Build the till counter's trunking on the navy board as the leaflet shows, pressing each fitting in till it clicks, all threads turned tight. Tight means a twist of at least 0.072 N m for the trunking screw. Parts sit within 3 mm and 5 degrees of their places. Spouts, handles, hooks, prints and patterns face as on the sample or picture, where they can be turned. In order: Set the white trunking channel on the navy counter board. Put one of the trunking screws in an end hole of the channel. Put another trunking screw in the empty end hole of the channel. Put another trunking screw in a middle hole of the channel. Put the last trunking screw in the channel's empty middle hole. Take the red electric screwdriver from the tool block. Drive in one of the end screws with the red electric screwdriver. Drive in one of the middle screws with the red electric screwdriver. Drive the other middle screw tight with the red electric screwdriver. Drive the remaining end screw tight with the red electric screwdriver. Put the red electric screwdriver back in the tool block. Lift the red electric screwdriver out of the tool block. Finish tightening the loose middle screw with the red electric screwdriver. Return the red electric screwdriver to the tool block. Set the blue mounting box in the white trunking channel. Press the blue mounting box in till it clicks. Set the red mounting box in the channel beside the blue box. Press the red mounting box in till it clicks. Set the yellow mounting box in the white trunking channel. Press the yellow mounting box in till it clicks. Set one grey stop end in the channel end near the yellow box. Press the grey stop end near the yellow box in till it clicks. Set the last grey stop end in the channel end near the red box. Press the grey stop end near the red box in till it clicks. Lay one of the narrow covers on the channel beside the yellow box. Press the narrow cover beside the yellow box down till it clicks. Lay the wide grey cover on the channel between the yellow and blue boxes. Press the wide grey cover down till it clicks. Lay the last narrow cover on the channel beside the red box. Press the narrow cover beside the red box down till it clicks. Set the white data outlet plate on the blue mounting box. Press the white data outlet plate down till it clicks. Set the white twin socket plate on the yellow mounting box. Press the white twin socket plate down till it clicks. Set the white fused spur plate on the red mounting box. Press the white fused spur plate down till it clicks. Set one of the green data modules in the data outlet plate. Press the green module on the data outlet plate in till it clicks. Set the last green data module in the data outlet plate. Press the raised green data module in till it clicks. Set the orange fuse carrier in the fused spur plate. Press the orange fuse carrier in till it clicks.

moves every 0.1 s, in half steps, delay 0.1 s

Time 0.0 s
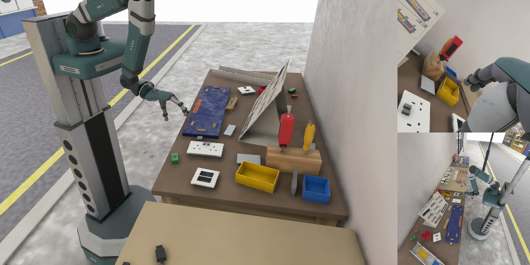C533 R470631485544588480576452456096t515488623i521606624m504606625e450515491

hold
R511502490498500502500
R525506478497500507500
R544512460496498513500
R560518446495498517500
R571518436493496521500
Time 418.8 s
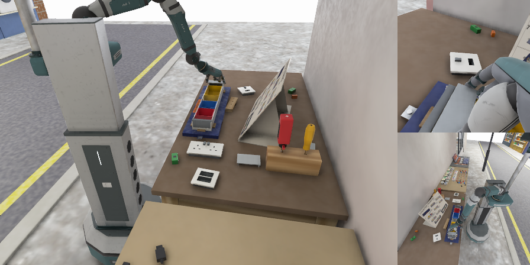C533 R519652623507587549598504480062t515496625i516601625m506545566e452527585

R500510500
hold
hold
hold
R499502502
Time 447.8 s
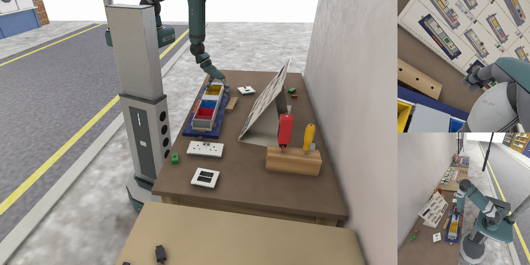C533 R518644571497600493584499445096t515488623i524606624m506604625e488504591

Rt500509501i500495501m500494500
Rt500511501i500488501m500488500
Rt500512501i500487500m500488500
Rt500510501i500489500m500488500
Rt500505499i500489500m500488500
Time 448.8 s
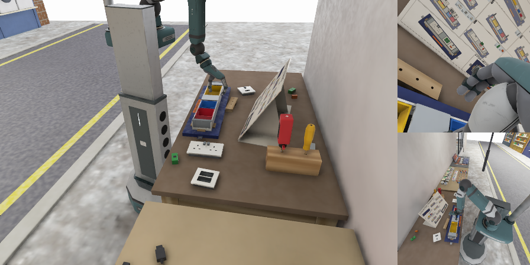C533 R518644571497600493584499445055t515511624i524581625m506581625e488504591

Rm500498500
Rt500506500i500498500m500497500 B496500501
Rt500502500i500499500m500499500 B490500501
Ri500501500m500501500 B483500500
Ri500501500 B477500500
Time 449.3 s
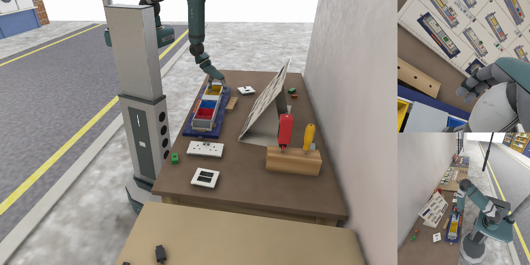C533 R517644569497600493584499446048t515515624i524578625m506578625e487504590

B470500500
B464500500
B458500500
B453500500
B448500501
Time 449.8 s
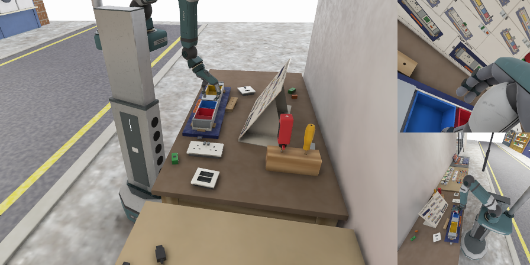C533 R507644553497600493584499446050t515515624i524579625m506579625e479504575

B443500501
B440500501
B436500500
B433500500
B430500501
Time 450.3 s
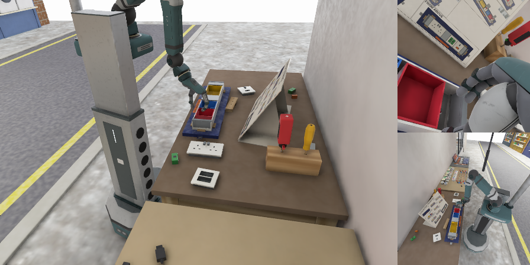C533 R491644525497600493584499446050t515515624i524579625m506579625e463504548

B429500501
B427500501
B427500501
B426500501
B426500500
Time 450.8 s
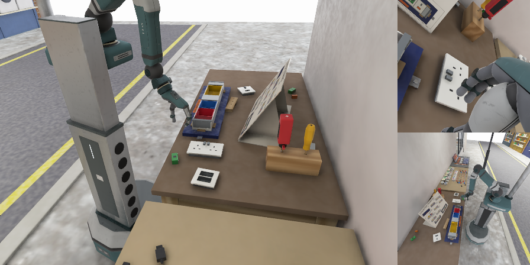C533 R472644492497600493584499446050t515515624i524579625m506579625e444504515

B427500500
B430500501
B433500501
B435500501
B438500500
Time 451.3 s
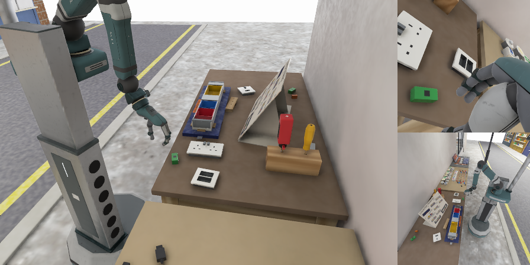C533 R453644459497600493584499446050t515515624i524579625m506579625e425504482

B443500500
B448500501
B452500501
B458500500
B463500500
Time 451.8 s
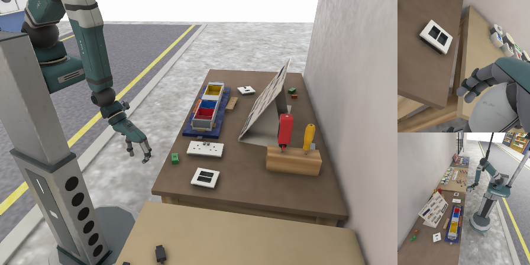C533 R438644434497600493584499446050t515515624i524579625m506579625e410504456

B469500500
B476500500
B483500500
B489500500
hold
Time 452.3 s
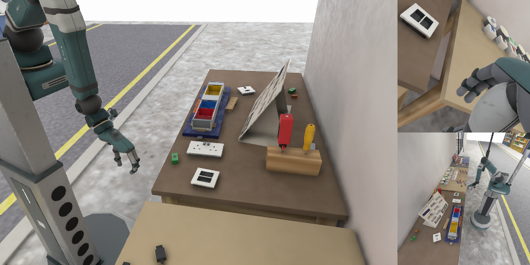C533 R432644422497600493584499446050t515515624i524579625m506579625e402504443

hold
hold
hold
hold
hold
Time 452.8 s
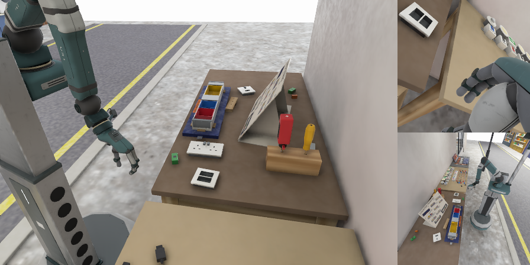C533 R431644422497600493584499446050t515515624i524579625m506579625e401504442

B503500496
B508500489
B515500481
B521500473
B527499465
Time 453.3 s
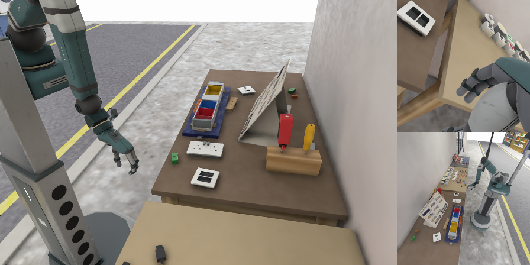C533 R432644422496600494582499443050t515515624i524579625m506579625e402504443

R500500500 B532499458
B537498453
B542498446
R500500500 B547497440
B552497435
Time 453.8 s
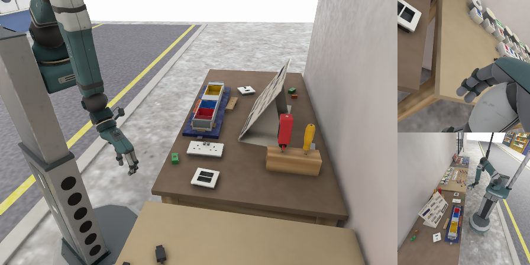C533 R432644422495600494571499430050t515515624i524579625m506579625e407504448

B555497432
B558496427
B560496422
B562495421
B565495419
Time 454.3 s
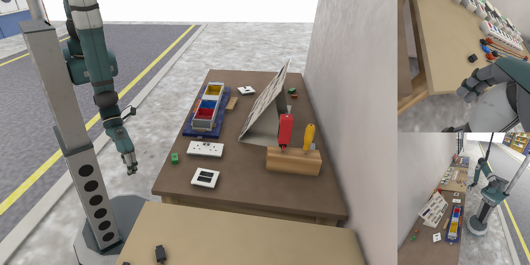C533 R434644423494600496549499413050t515515624i524579625m506579625e415504454

B566495417
B566495417
B566494416
R499500499 B565495418
B564495421
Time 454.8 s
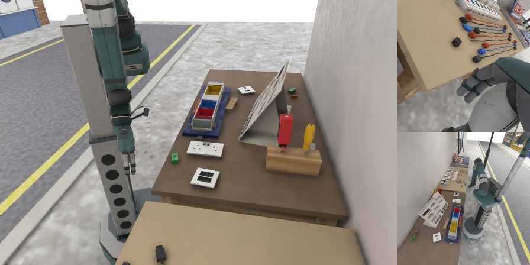C533 R435644424493600498519499402050t515515624i524579625m506579625e428504459

B562495423
B560495424
B557495429
B553496434
B549496440
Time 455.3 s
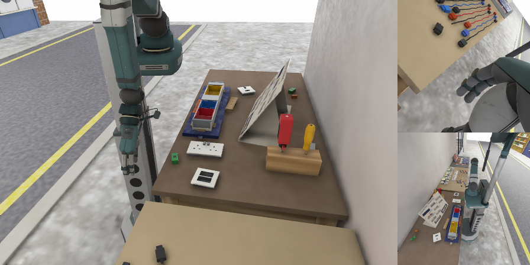C533 R437644423492600500488499401050t515515624i524579625m506579625e442503459

B545497444
B540497451
B535498457
R500500500 B530498464
B524498472
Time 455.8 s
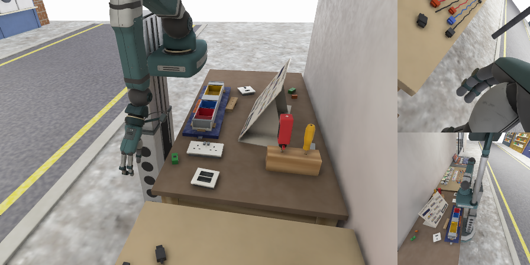C533 R438644423492600501471499404050t515515624i524579625m506579625e449503457

B518499480
R498500500 B512499487
B506499493
R500500500
hold
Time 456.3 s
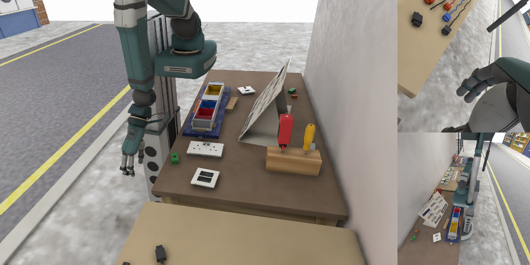C533 R440644422493600502466499406050t515515624i524579625m506579625e453504456

hold
hold
hold
hold
hold
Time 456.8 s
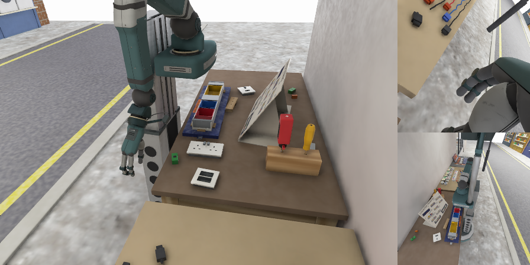C533 R439644422493600502466499406050t515515624i524579625m506579625e452504456

hold
B500500500
E509501
E532503
E565505
E598508
